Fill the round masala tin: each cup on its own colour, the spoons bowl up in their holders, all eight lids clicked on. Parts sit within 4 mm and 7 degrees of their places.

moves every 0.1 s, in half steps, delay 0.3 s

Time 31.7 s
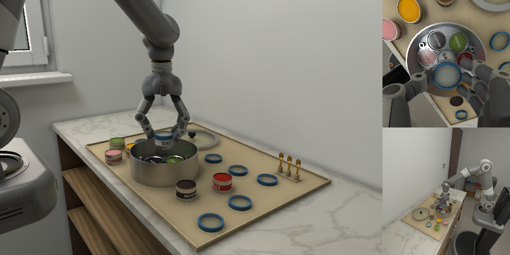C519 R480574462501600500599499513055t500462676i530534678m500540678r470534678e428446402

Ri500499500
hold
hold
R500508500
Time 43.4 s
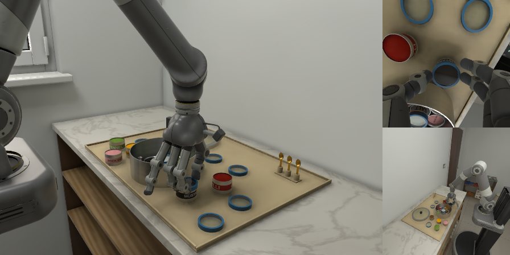C519 R498593425500600499437499422054t500460676i530535677m500538678r470606670e432452413

Rt500496500i500504500m500503500
Ri500504500m500503500
Ri500504500r500504497
Ri500504500r500511493
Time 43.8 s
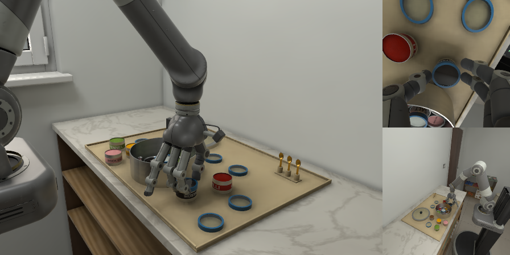C519 R498594425500600499437499422058t500459676i530536677m500540678r470606670e432452413

R501498499t500499500i500503501r500514491
R500488497r500513491
R495478494499500501500r500508494
R485476484497500503500r500505496
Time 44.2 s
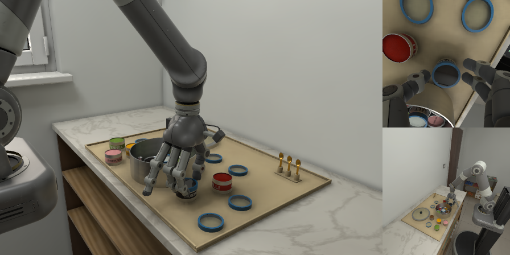C519 R498594425500600499437499422062t500456676i530541677m500542678r470613666e433452413

R476478473494500505500
R472488466493500507500r500501499
R472496466493500507500
R479504476
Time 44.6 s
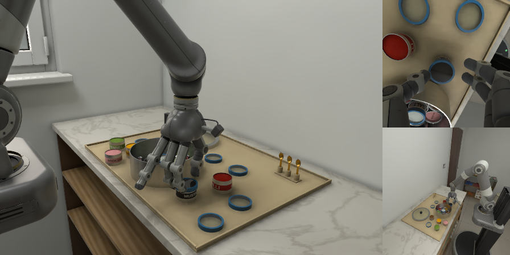C519 R495589421498600497437496422063t500456676i530542678m500542678r470624657e429449409

R489508488497500503500
R497514494
R500522500
R500524500
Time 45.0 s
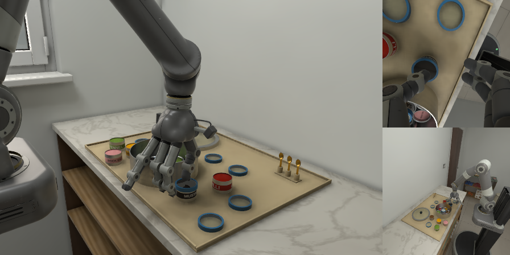C519 R491589415495600494438492422063t500456676i530542678m500542678r470624657e428448408

R499526499t500498501
R497526497t500496502
R497522497
R497502497t500494503
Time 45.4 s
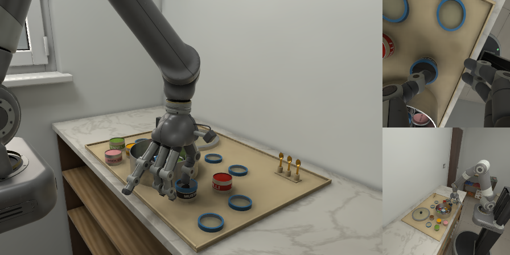C519 R491591416496600495438494422060t500459674i530542678m500542678r470624657e429449409

R500484500495500507500t500494503
R515486513512502516500t500495502e525510504
R528494526530502527500t500499500e560526521
R539508532540500529500t500502499e585542531
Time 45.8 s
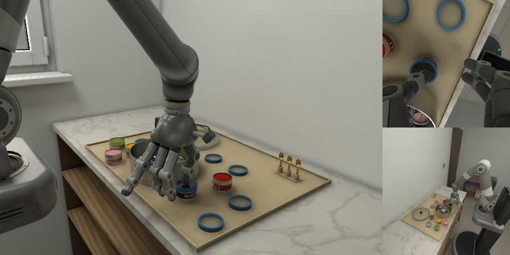C519 R491591415496600495437494422063t500456676i530542678m500542678r470624657e428448408

R541516533544500531500e599554532
R529514523536500522500e580546520
R514508509
R501500501
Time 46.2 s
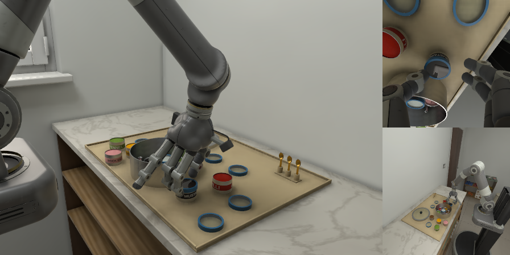C519 R497591423474594521438500422064t500455676i530542678m500542678r470625657e444457413

hold
hold
hold
R500510500i500501500m500501500
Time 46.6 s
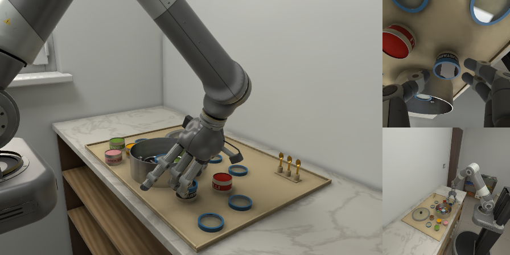C519 R499592424471591528438504422063t500455676i530542678m500542678r470625657e449459414

R500522500501502501500
R501522499
R501512499t500504500i500495500m500496500
R499506501t500505500m500495500
